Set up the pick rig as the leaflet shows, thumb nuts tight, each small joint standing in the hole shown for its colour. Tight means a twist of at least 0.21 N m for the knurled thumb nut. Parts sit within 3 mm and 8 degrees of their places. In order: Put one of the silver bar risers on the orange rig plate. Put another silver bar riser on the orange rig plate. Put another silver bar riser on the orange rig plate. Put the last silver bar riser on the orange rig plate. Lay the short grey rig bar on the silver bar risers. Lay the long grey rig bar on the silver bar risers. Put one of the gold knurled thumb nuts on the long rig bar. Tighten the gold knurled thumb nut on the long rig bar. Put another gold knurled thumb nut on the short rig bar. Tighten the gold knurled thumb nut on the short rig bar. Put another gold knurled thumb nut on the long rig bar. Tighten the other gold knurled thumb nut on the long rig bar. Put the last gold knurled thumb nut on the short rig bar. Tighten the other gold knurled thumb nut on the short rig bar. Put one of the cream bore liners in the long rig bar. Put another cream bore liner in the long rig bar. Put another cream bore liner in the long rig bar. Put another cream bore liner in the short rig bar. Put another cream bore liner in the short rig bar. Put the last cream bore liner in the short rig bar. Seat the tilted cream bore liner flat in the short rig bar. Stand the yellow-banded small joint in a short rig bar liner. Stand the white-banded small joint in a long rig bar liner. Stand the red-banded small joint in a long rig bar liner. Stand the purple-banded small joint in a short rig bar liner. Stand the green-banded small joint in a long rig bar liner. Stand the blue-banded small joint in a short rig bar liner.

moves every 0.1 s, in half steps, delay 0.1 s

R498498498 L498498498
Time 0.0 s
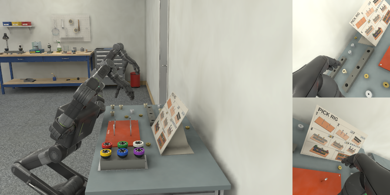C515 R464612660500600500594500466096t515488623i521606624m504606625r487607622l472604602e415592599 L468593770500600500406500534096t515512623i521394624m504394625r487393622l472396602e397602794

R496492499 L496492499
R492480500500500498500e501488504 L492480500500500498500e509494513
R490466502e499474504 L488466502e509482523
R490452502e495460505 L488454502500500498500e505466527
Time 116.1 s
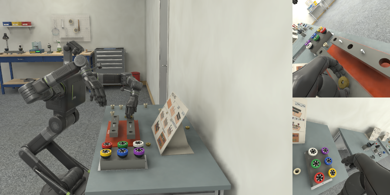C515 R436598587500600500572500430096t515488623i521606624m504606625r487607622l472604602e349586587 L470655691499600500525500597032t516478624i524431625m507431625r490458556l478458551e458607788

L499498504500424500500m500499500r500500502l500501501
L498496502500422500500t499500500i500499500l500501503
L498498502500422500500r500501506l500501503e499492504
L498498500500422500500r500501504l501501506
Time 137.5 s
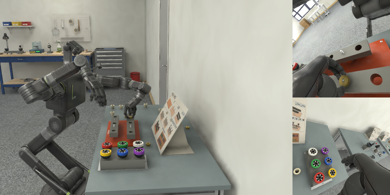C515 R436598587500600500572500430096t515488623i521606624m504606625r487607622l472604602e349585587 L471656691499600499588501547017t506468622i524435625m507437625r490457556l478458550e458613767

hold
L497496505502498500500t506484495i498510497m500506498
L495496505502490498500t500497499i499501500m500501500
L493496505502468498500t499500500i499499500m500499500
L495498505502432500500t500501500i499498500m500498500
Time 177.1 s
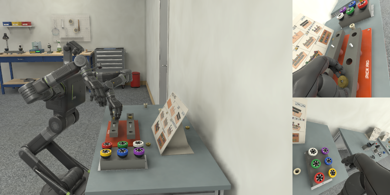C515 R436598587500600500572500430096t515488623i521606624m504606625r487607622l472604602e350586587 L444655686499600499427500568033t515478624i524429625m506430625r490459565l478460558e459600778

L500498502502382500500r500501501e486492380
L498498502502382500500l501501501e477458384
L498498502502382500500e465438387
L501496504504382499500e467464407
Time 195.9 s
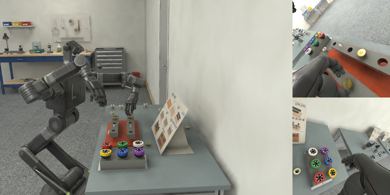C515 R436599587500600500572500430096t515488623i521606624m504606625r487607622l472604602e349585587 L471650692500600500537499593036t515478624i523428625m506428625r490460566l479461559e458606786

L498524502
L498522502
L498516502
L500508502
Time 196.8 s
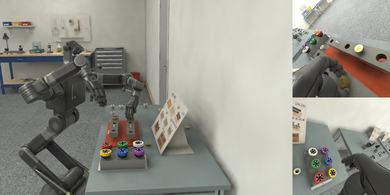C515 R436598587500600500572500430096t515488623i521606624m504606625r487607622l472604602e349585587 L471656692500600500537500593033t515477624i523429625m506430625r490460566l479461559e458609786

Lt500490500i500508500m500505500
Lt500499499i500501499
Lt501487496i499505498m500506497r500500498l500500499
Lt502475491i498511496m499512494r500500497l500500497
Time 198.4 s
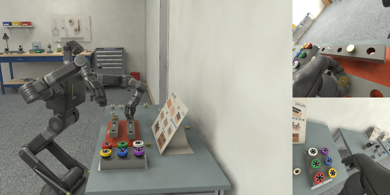C515 R436598587500600500572500430096t515488623i521606624m504606625r487607622l472604602e349585587 L471656692500600500565500576020t519472624i524436625m505438625r490458557l478459551e458610778

L496498503500524500500r500499499
L496498503500522500500t497469487
L497498505500516500500
L497498505500512500500t494469487
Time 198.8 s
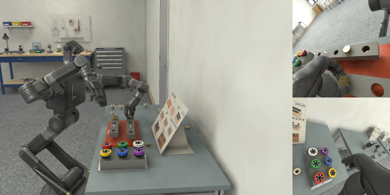C515 R436599587500600500572500430096t515488623i521606624m504606625r487607622l472604602e349585587 L471656692500600499575500566020t521471624i523435625m505438625r490457556l478458550e458610774

L497498505500510500500
L497498505502510500500
L496498503502508500500t492470488m501512494
L498498502500500500500
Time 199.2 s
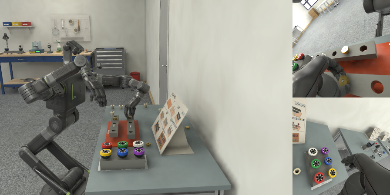C515 R436598587500600500572500430096t515488623i521606624m504606625r487607622l472604602e349585587 L471656692500600500579500561020t521471624i523435625m505438625r490457556l478458550e458610772

hold
Lt491470487m500512495
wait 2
Lt495475492i499514496m500510496
Lt497490498i500505499m501504499
Lt501500500i500499500m501500500
Lt500501500i499499500m500499500
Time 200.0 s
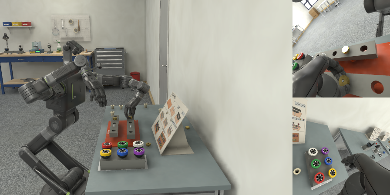C515 R436598587500600500572500430096t515488623i521606624m504606625r487607622l472604602e349585587 L471656691500600500578500563021t520472624i524435626m505438625r490457556l478458550e458611773

Lt499501500i499498500m500498500
Lt499502500i500498500m500498500
Lt499504500i500495500m500494500r500500501l500500501
Lt496506499m501491499r500500503l500502504
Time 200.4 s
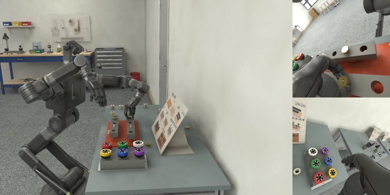C515 R436598587500600500572500430096t515488623i521606624m504606625r487607622l472604602e349585587 L471656692500600500578500562027t521475625i523432626m505435626r490457556l478458550e458611773

Lt496504500r500501504l501503504
Lt496501500m501496500r500502507l500501504
Lr500501504l500500502
Lm500501501r499499503l500500502
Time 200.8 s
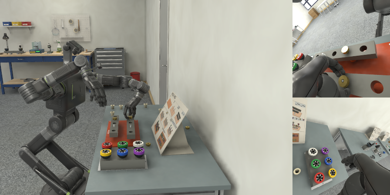C515 R436598587500600500572500430096t515488623i521606624m504606625r487607622l472604602e349585587 L471656692500600500578500562037t516479624i523428626m506427625r490459563l478460555e458611773

Lt499500500r500500502
Lr500500502l501500502
hold
L498496502r500501501l500500502
L498488502r500501501l500500502
L498478502r500501501
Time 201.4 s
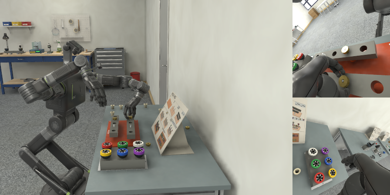C515 R436598587500600500572500430096t515488623i521606624m504606625r487607622l472604602e349585587 L471656692500600500578500562036t515479624i523428626m506428626r490459565l478460558e458611773

L498462502
L498450502l501501501
L498452502
L498466502
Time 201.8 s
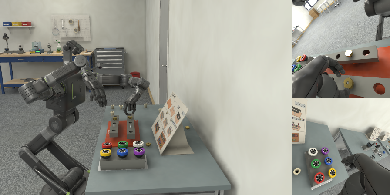C515 R436598587500600500572500430096t515488623i521606624m504606625r487607622l472604602e349585587 L471648692500600500578500562036t515479624i523428626m506428626r490460566l479461560e459608773

L498482502
hold
hold
hold
B506497494
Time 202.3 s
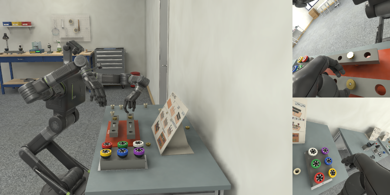C515 R436598587500600500572500430096t515488623i521606624m504606625r487607622l472604602e349585587 L471645692500600500578500562036t515479624i523428626m506428626r490460566l479461560e459606772

B516491483
B529484470
B540478459
B549473450
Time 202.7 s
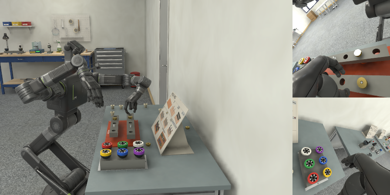C515 R433598573500600500566500425096t515488623i521606624m504606625r487607622l472604602e347585579 L476645675500600499583500556036t515479624i523428626m506428626r490460566l479461560e470606755

B554470444
B556468442
B553470445
B548472450
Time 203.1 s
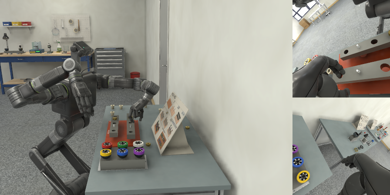C515 R426599542500600501553501415096t515488623i521606624m504606625r487607622l472604602e342585563 L485645636499600500591500542036t515479624i523428626m506428626r490460566l479461560e491606717

B541477456
B530483468
B519490480
hold
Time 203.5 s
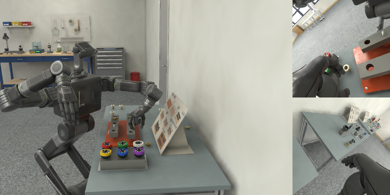C515 R419599525500600501545501411096t515488623i521606624m504606625r487607622l472604602e337585555 L486645613500600500594500533036t515479624i523428626m506428626r490460566l479461560e500606696

hold
hold
hold
hold
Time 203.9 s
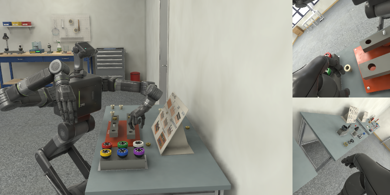C515 R418598526500600500545500410096t515488623i521606624m504606625r487607622l472604602e336585553 L486645613500600499595500533036t515479624i523428626m506428626r490460566l479461560e501606692

hold
hold
hold
R499496504 L501498514t500501500i500499500m500499500
